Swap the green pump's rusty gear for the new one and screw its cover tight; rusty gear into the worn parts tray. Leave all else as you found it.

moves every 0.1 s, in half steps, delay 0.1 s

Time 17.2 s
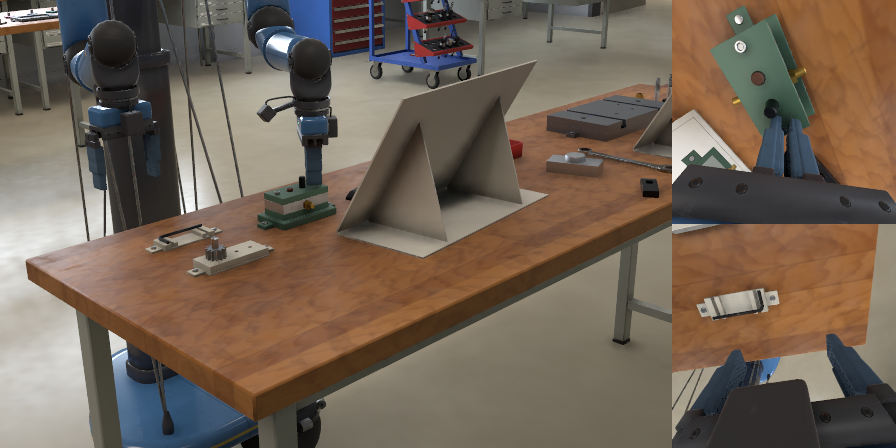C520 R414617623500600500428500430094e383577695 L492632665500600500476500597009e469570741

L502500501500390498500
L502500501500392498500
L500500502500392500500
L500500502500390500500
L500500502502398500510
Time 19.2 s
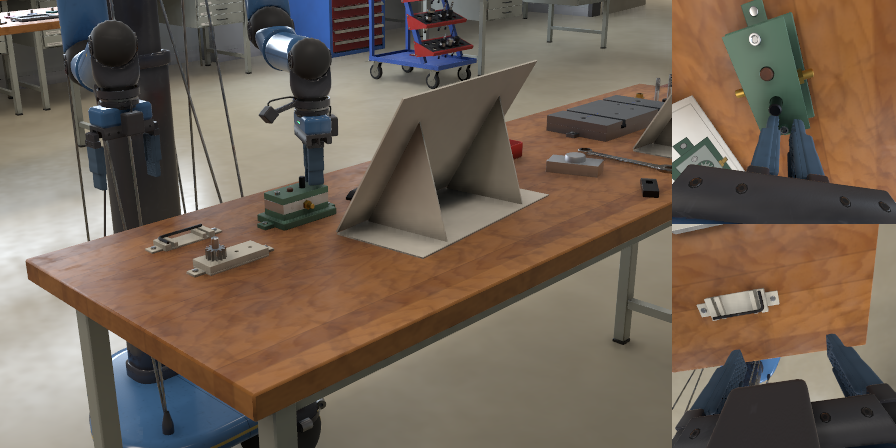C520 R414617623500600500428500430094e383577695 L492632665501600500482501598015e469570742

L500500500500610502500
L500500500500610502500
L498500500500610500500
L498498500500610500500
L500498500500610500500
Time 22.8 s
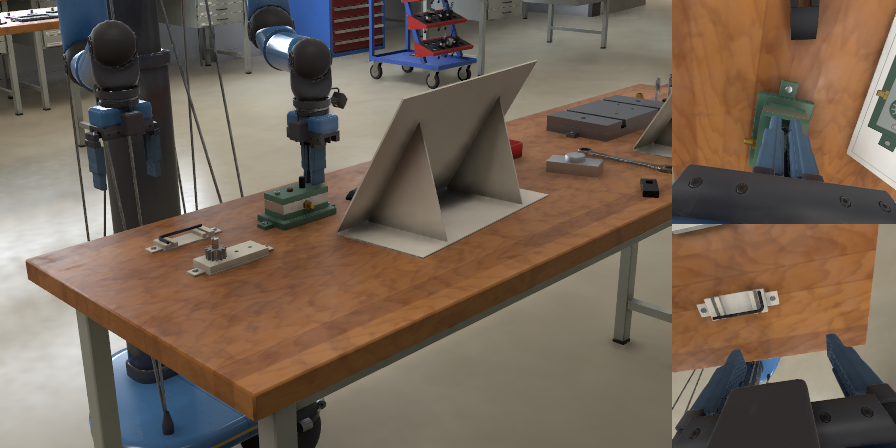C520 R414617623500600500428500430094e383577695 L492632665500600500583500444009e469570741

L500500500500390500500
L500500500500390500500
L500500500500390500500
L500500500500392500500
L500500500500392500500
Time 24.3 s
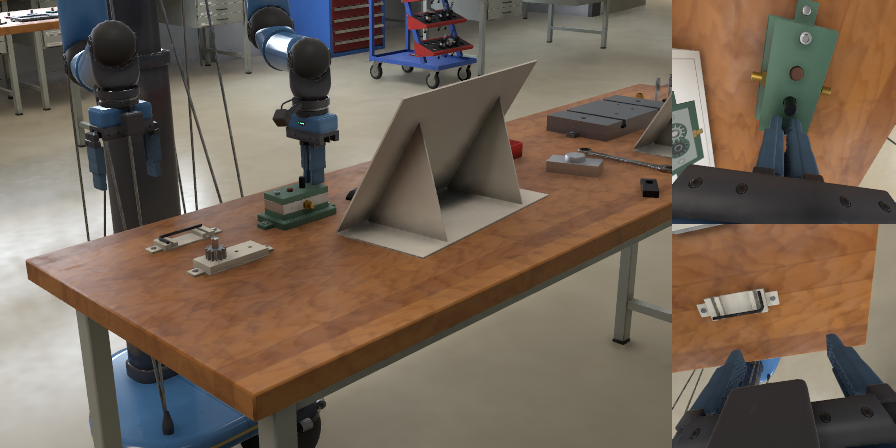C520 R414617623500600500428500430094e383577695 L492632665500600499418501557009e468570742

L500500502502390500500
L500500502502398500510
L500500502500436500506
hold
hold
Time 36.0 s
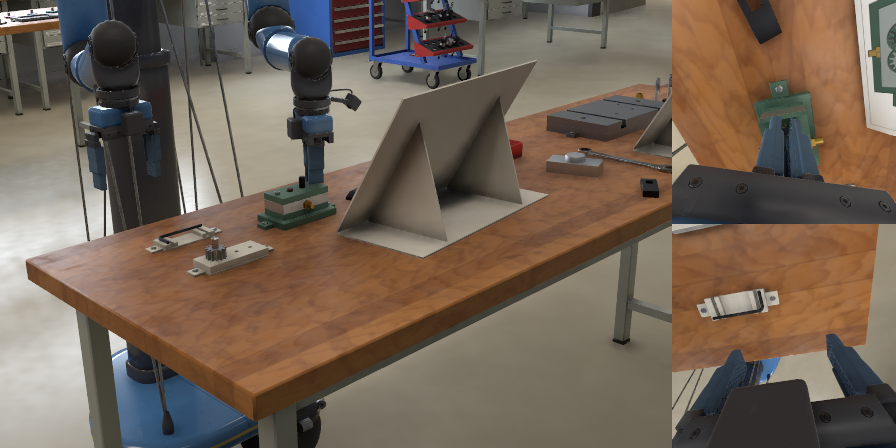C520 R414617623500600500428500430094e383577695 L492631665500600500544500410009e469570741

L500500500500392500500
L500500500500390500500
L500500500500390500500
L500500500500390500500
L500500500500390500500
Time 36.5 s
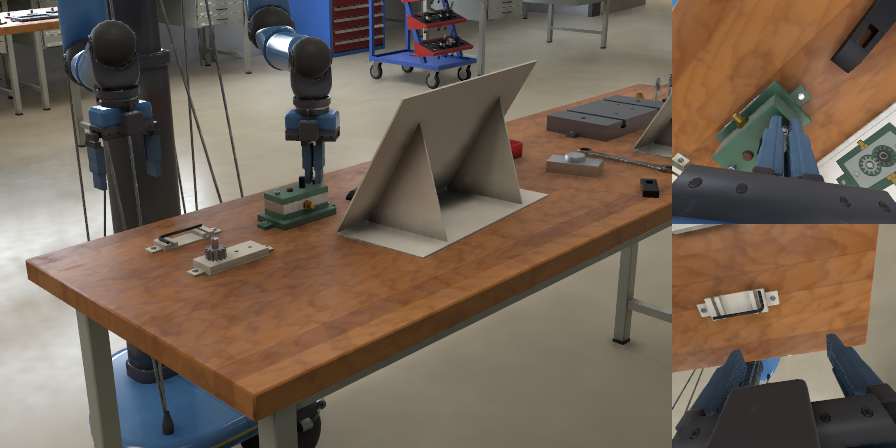C520 R414617623500600500428500430094e383577695 L492631665500600500600500503009e469570742

L500500500500390500500
L500500500500390500500
L500500500500390500500
L502500500500390500500
L502500500500390500500
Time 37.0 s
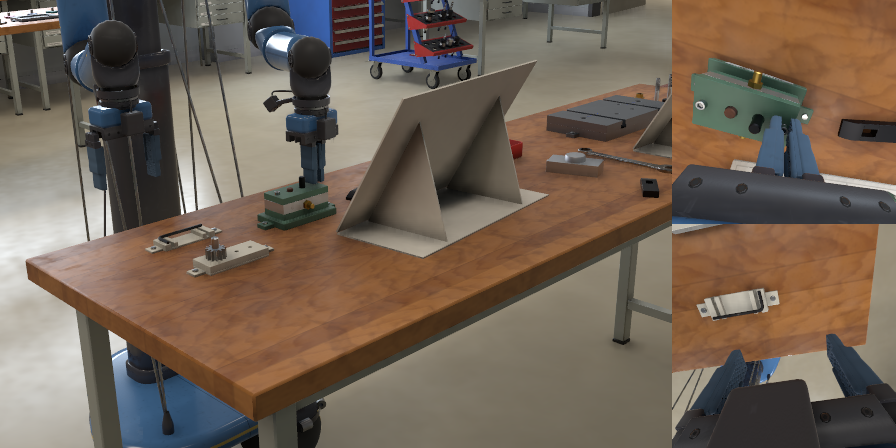C520 R414617623500600500428500430094e383577695 L492631665500600499547501588009e469570742

L502500500500390500500
L502500500500392500500
L502500501500392500500
L502500501500390500500
L502500501500390500500
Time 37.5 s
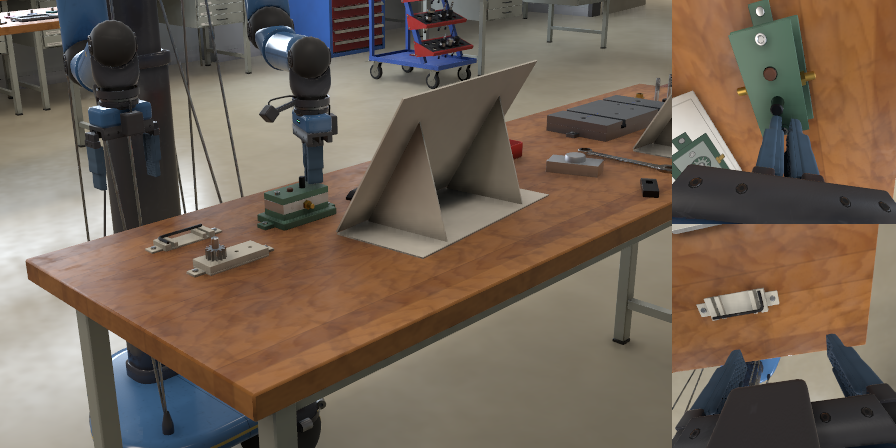C520 R414617623500600500428500430094e383577695 L492631665500600499457501590009e468570742

L502500501502390500500
L500500502502390500500
L500500502500390500500
L500500502500398500510
L500500502500436500506
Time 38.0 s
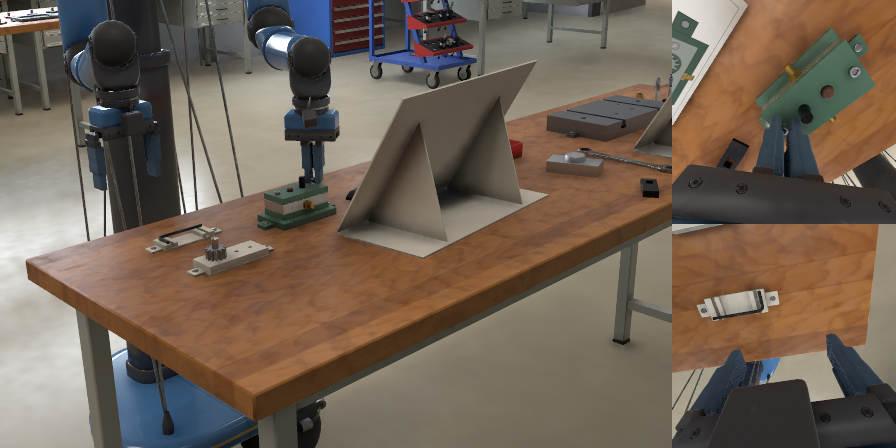C520 R414617623500600500428500430094e383577695 L492631665500600500400500509009e469570741

L500500502500478500500
hold
hold
hold
L500498500500508500500
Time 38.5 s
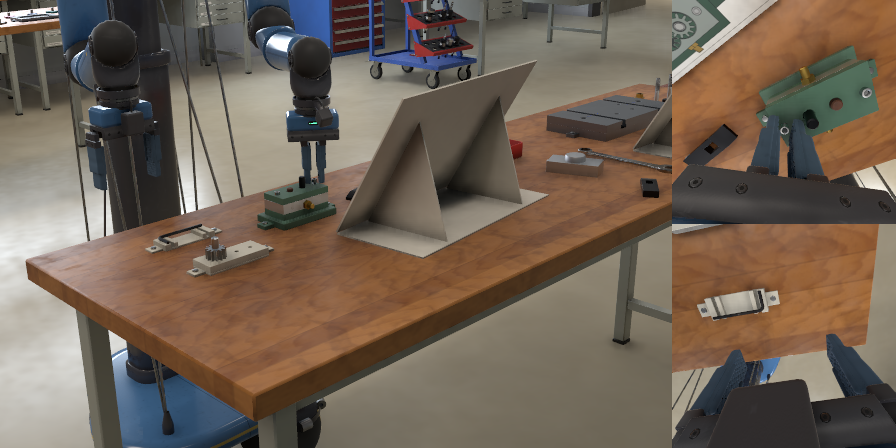C520 R414617623500600500428500430094e383577695 L492631665500600500400500490015e469570741

L500498500500546500500
L500500500500588500500
L500500500500606500500
L500500500500608500500
L500500500500610500500
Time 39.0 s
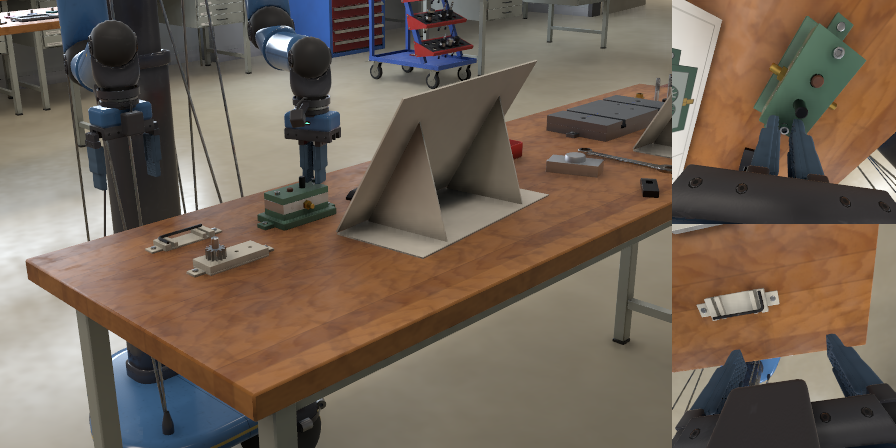C520 R414617623500600500428500430094e383577695 L492631665500600500421500561015e469570741

L500500500500610500500
L500500500500610500500
L500498500500610500500
L499498502500610500500
L499500502500610502500
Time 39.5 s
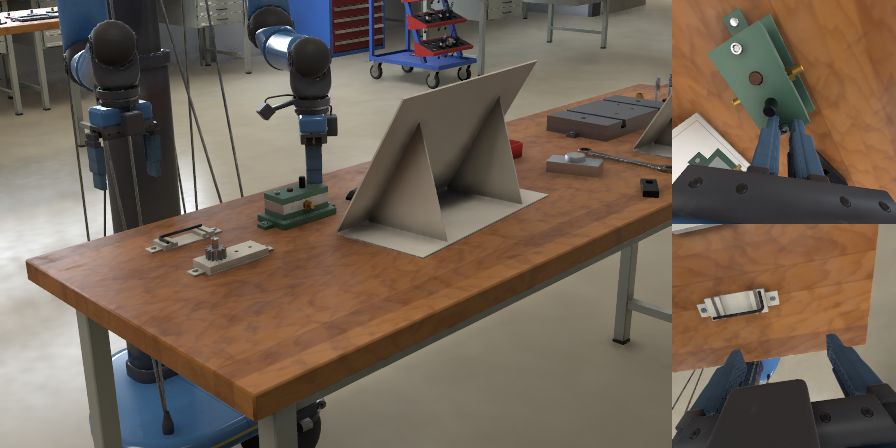C520 R414617623500600500428500430094e383577695 L492631665501600500503500600015e469570741

L500500500500610502500
L500500498500608500500
L500500500500608500500
L500498500500610500500
L500498500498610500500
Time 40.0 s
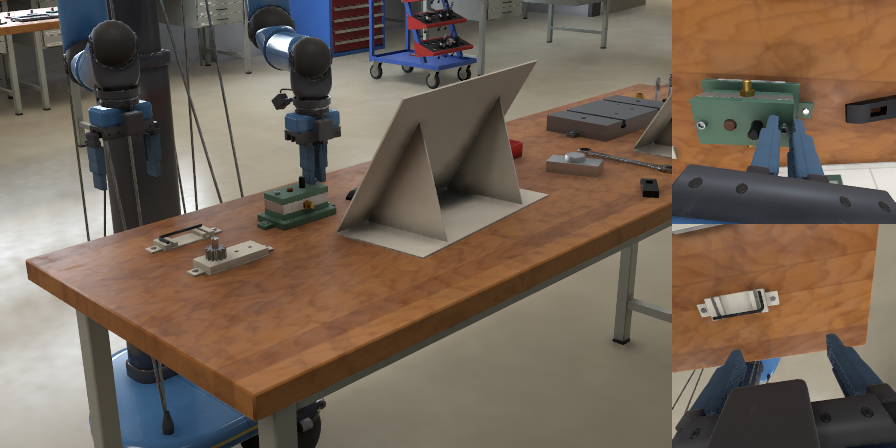C520 R414617623500600500428500430094e383577695 L492631665500600500592500538015e469570741

L500500500498610500500
L500500502500610500500
L500500502500610500500
L500500500500610500500
L500500500500608500500
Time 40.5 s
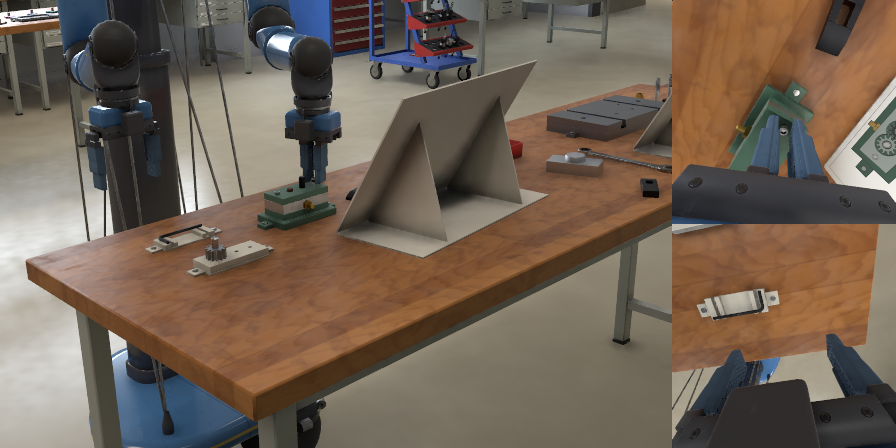C520 R414617623500600500428500430094e383577695 L492631665499600500579501439015e469570741

L498498500500610500500
L498498500500610500500
L500500500498610500500
L500500500498610500500
L500500500500610500500
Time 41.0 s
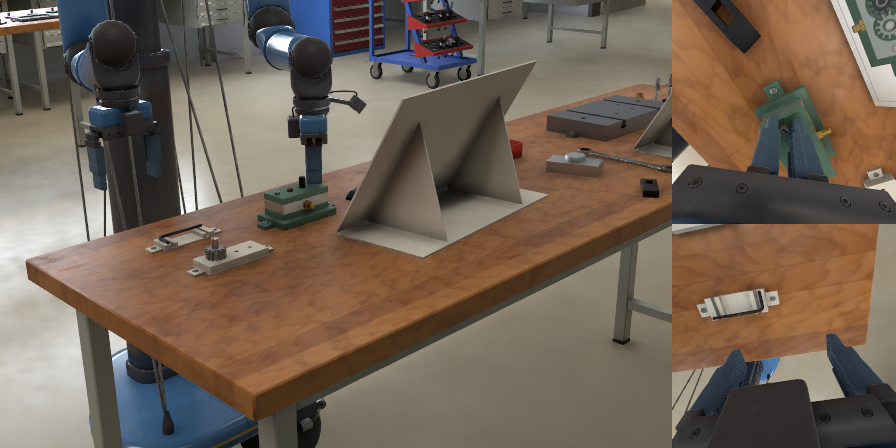C520 R414617623500600500428500430094e383577695 L492631665499600500498500400015e469570741

L500500500500608500485
L500498500498608500500
L500498500498602500500
L500500500500564500500
L500500502500522500500
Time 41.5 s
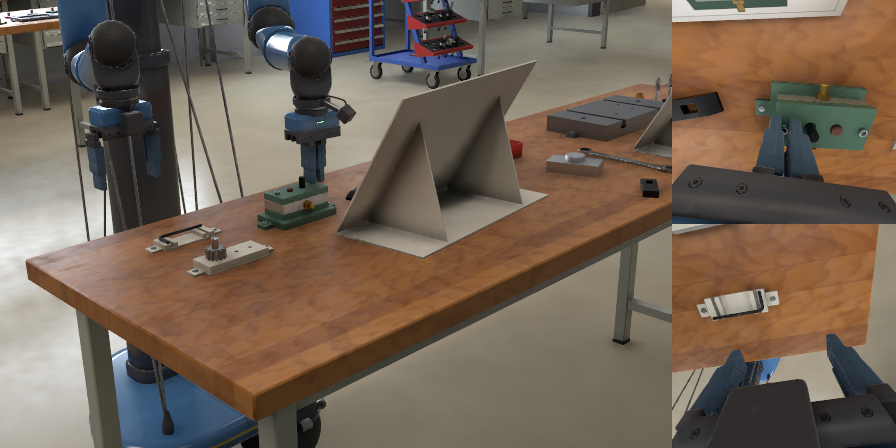C520 R414617623500600500428500430094e383577695 L492631665500600500416500446009e469570741

hold
hold
hold
hold
L500500502500454500500
L500500502502408500500
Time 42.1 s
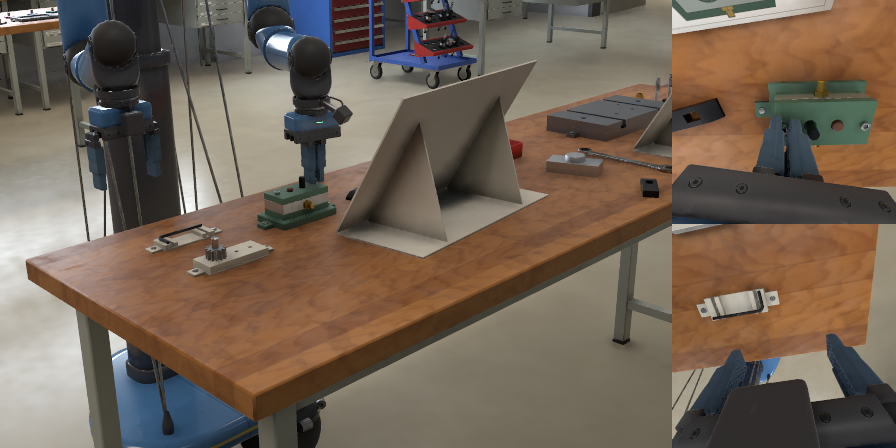C520 R414617623500600500428500430094e383577695 L492631665500600500422500437008e469570741

L500500502502392500500
L500500502500390500500
L500500502500390500500
L500500502502390500500
L500498502502390500500
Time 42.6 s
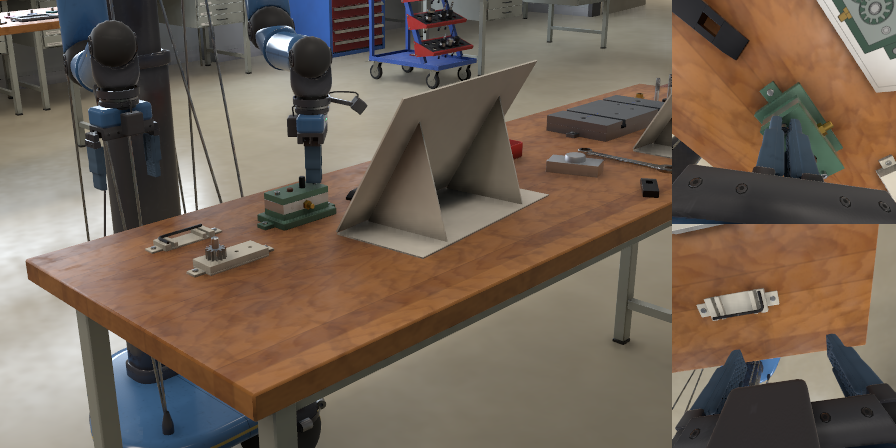C520 R414617623500600500428500430094e383577695 L492631665500600500504500400008e469570741

L500498502502392500500
L500498502502392500500
L500498502502390500500
L500498502500390500500
L500498502500390500500
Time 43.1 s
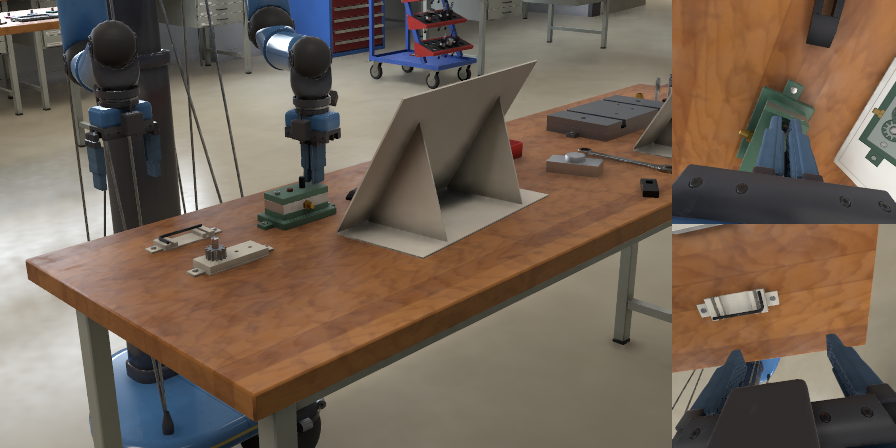C520 R414617623500600500428500430094e383577695 L492631665500600500588500453008e469570741

L500498502502390500500
L500498502502392500500
L500498502500392500500
L500498502500390500500
L500498502500390500500
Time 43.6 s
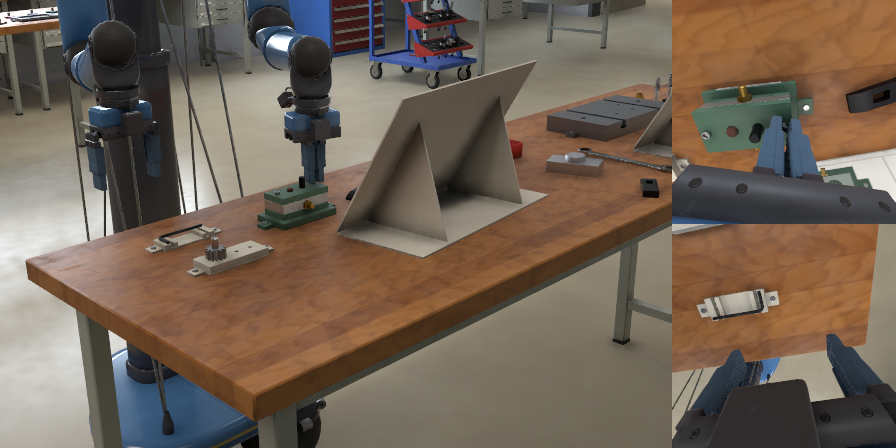C520 R414617623500600500428500430094e383577695 L492631665500600500579500561008e469570742

L500498502500390500500
L500498500500390500500
L500498500500390500500
L500498500500390500500
L500498500500392500500
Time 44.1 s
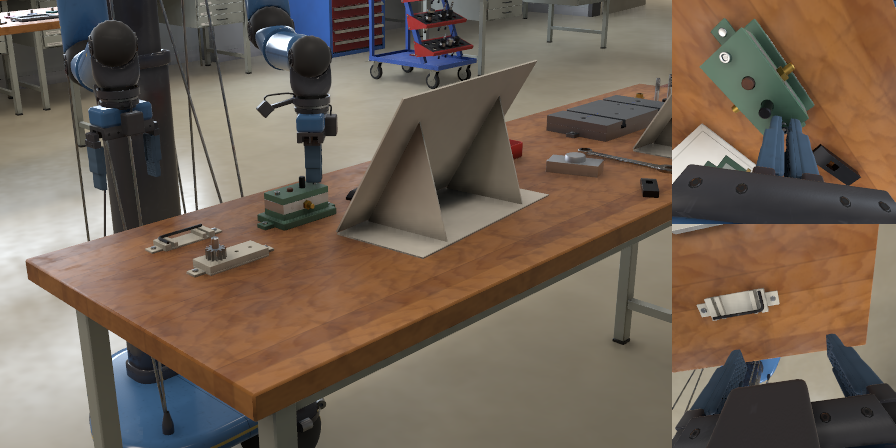C520 R414617623500600500428500430094e383577695 L492631665500600499487501599008e469570742

L500498500500390500500
L500498500500398500500
L500498500500436500500
L500500500500478500500
hold
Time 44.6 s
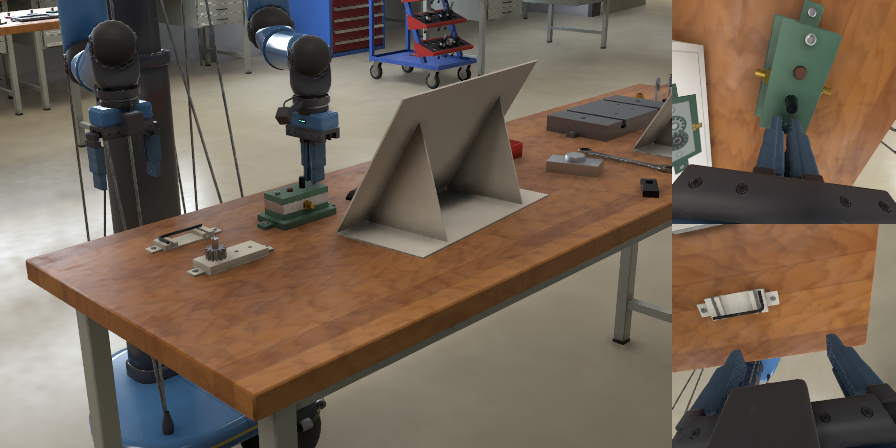C520 R414617623500600500428500430094e383577695 L492630665500600500426500567008e469570742

hold
L500498500
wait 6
L500502502
L500504502500500500510
L500502500500500500508
L500500500
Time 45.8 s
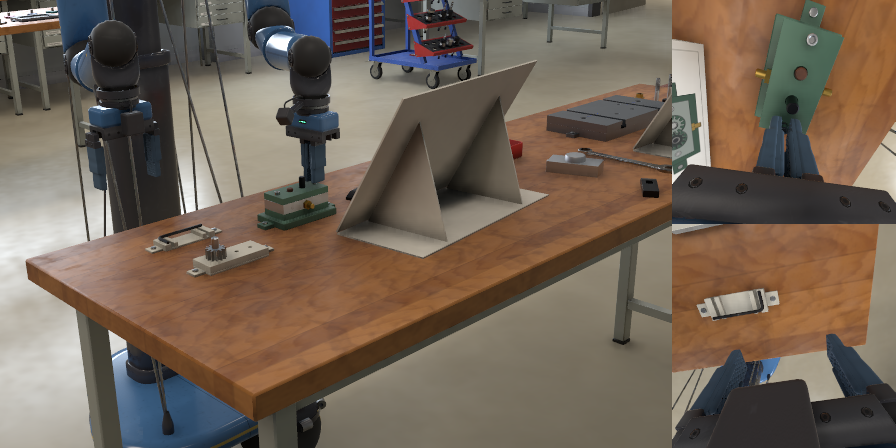C520 R414617623500600500428500430094e383577695 L492631665500600500426500567008e469570742

hold
L500496500
L498476500
L498458499500506500500
L495466497500534500500
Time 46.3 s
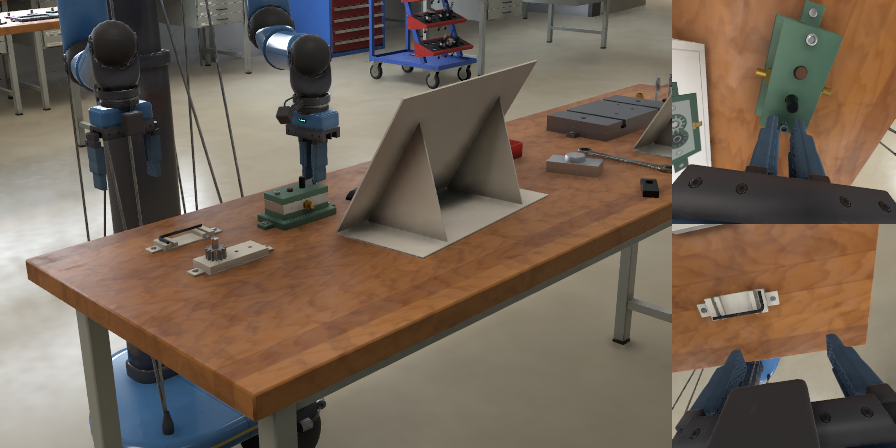C520 R414617623500600500428500430094e383577695 L492629665500600500426500567016e469570742

L492484494500566500500
L492496492500584500500
L492498492500590500500
L490500492500590500500
L489500490500590500500
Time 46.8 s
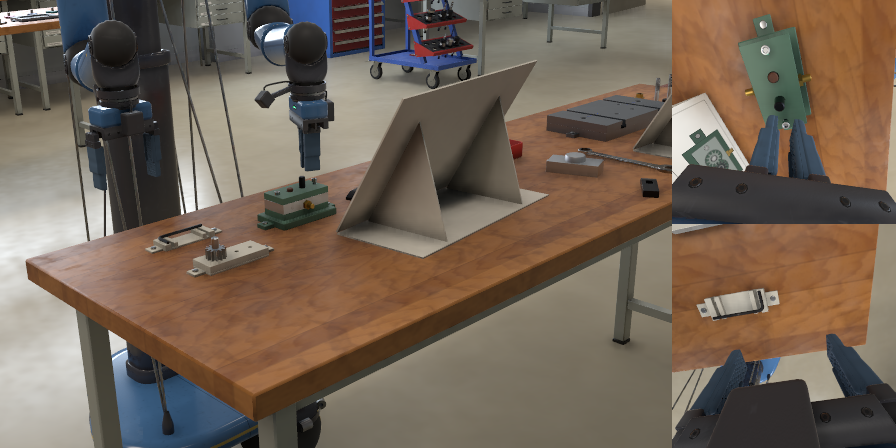C520 R414617623500600500428500430094e383577695 L490624663500600499486501599016e468569740

L489498490500592500500
L489498490500592500500
L490500492500590500500
L490500492500590500500
L490500492500592500500
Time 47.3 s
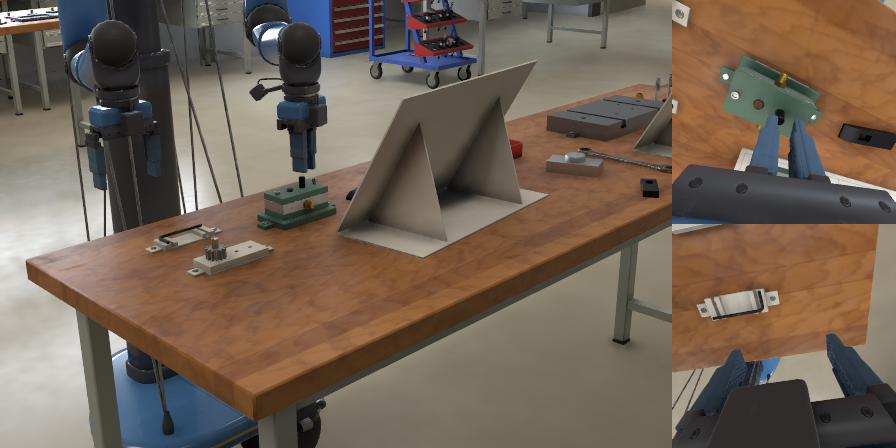C520 R414617623500600500428500430094e383577695 L487624660500600500560500580016e468569738

L490498492500592500500
L489498490500590500500
L489498490500590500500
L490500492500590500500
L490500492500592500500
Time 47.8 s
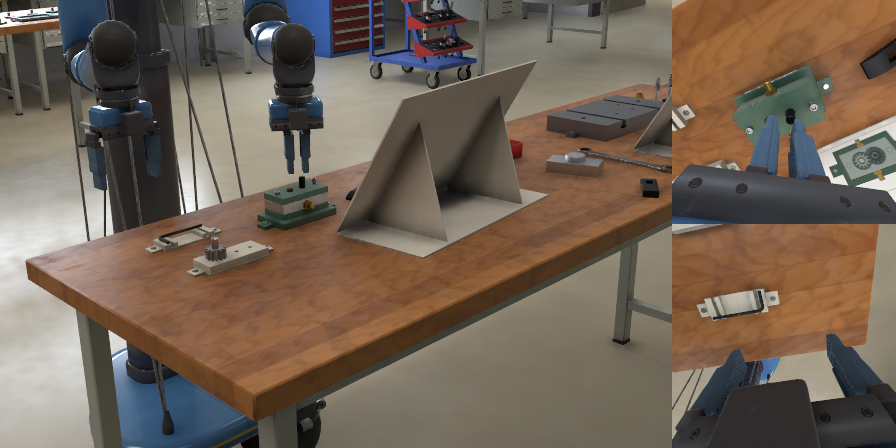C520 R414617623500600500428500430094e383577695 L484624658500600500600500498016e467567736

L490500492500592500500
L489498490500590500500
L489498490500590500500
L490500492500592500500
L490500492500592500500
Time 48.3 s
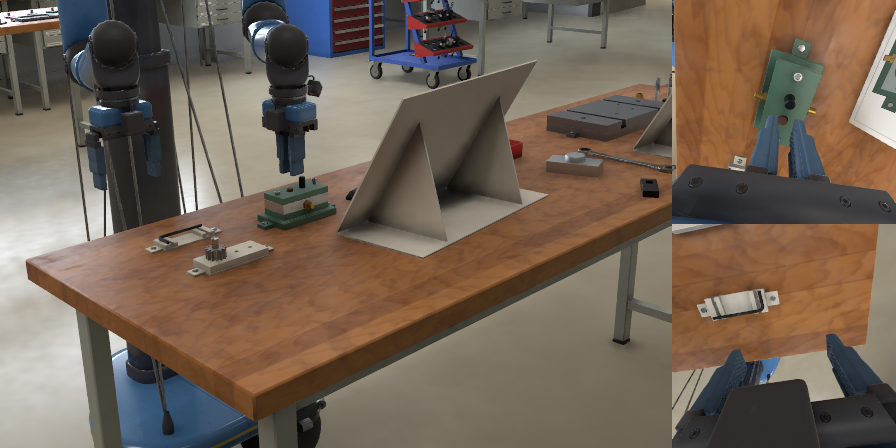C520 R414617623500600500428500430094e383577695 L481624655500600500562500422016e466566733

L490498492500590500500
L490498492500590500500
L489500490500590500500
L489500490500592500500
L489498490500592500500
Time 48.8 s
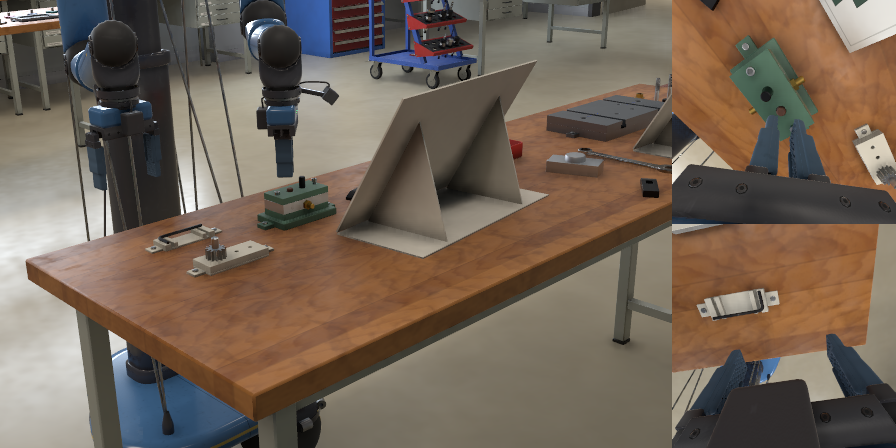C520 R414617623500600500428500430094e383577695 L479624653500600501490501401016e466565731

L490498492500590502500
L490500492500590502500
L490500492498592500500
L490500492498584500500
L495500495500552500500
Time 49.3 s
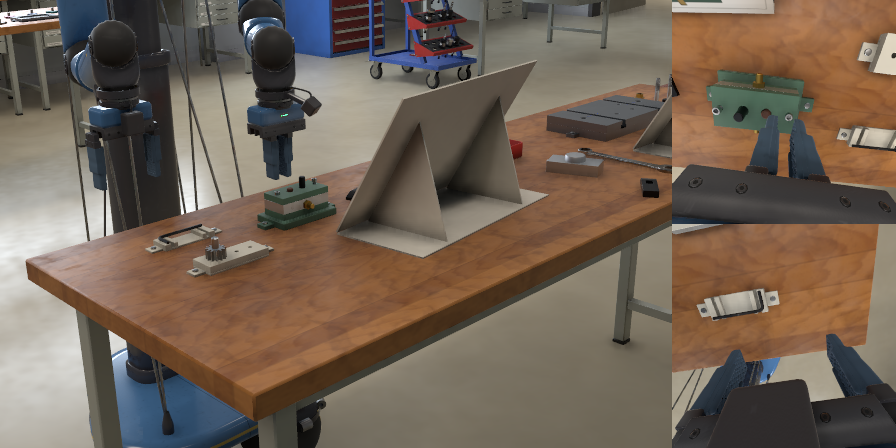C520 R414617623500600500428500430094e383577695 L476624650500600500417500444016e465564729

L498498499500518500500
L500498500
hold
L500504500
L500522500
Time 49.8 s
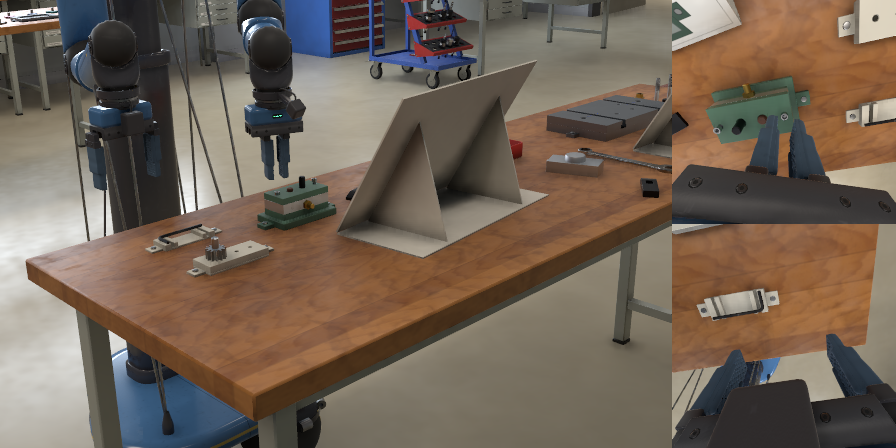C520 R414617623500600500428500430094e383577695 L475624650500600500406500465016e464564729

L500540500
L500538500
L500524500
L500512502
hold
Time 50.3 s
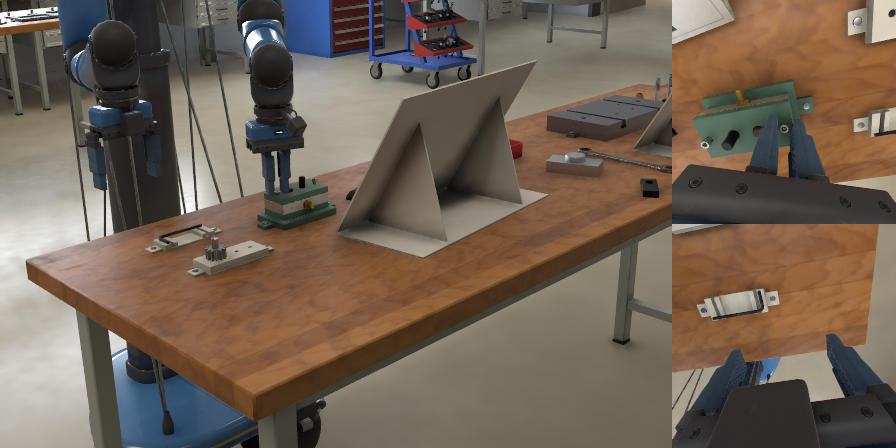C520 R414617623500600500428500430094e383577695 L475632649500600500406500465016e465563728

hold
L500500500500500500484
hold
hold
hold
hold
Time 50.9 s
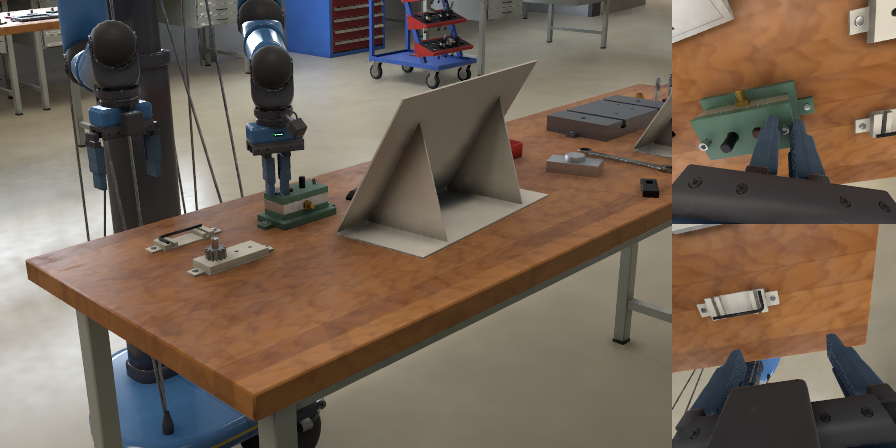C520 R414617623500600500428500430094e383577695 L475632649500600500406500465009e465563728

hold
hold
hold
L500500500500454500500
L500500500500408500500
L500500502500392500500
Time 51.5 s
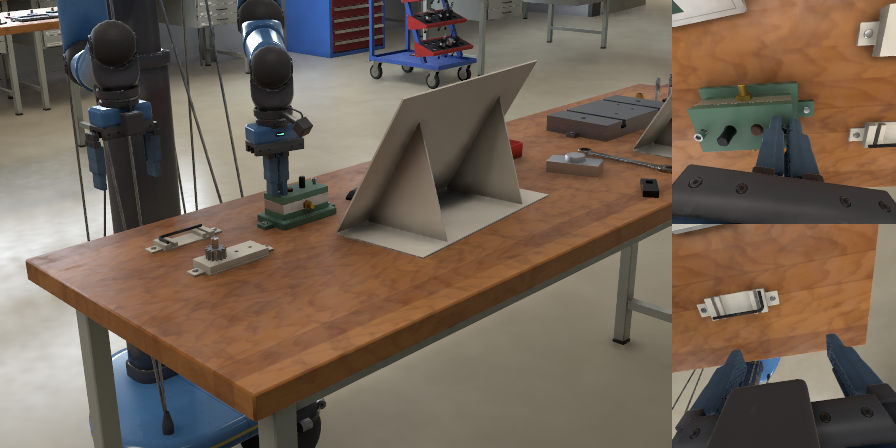C520 R414617623500600500428500430094e383577695 L475632649500600500418500443009e465563728

L500500502500390500500
L500500502502390500500
L500500502502390500500
L500500502502390500500
L500500502500390500500
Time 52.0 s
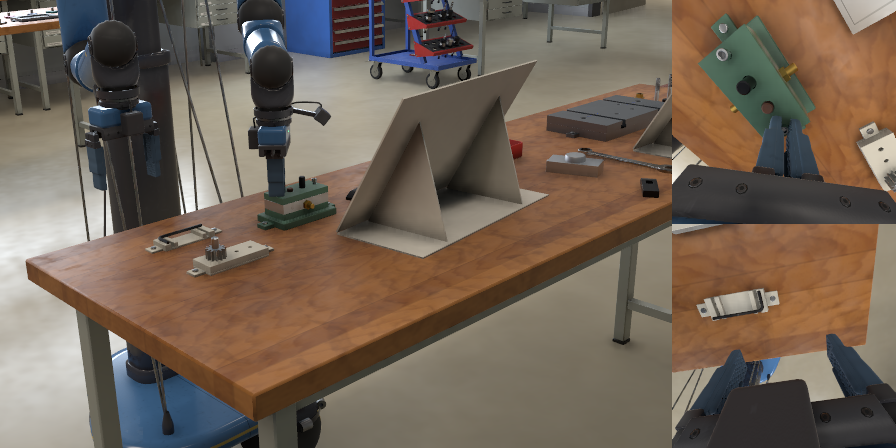C520 R414617623500600500428500430094e383577695 L475632649500600500518500402009e465563728

L500500502500390500500
L500500502502390500500
L500500502502390500500
L500500502502390500500
L500500502500392500500
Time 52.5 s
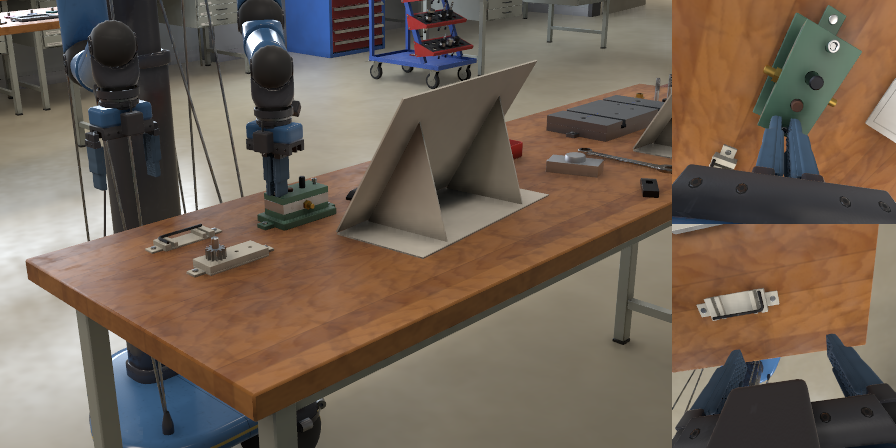C520 R414617623500600500428500430094e383577695 L475632649500600500594500466009e465563728

L500500502500392500500
L500500502500390500500
L500500502500390500500
L500500502500390500500
L500500502500390500500
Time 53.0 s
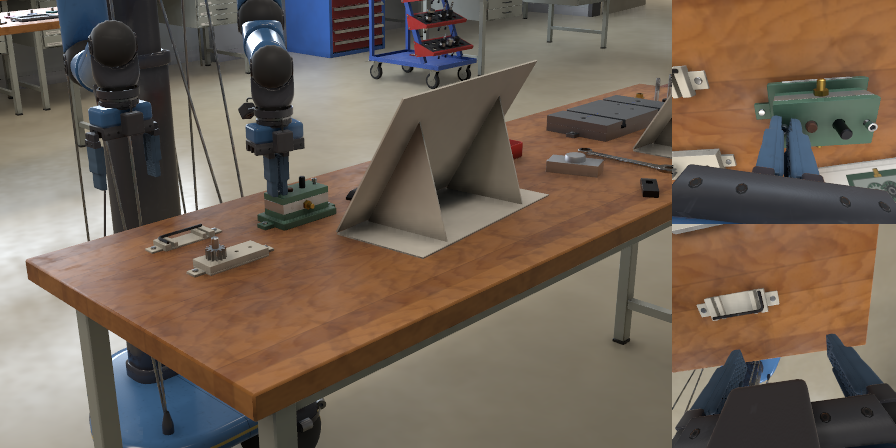C520 R414617623500600500428500430094e383577695 L475632649500600499577500564009e465564728

L499500502500390502500
L499500502500392502500
L499500502502392500500
L500500502502390500500
L500500502500390500500
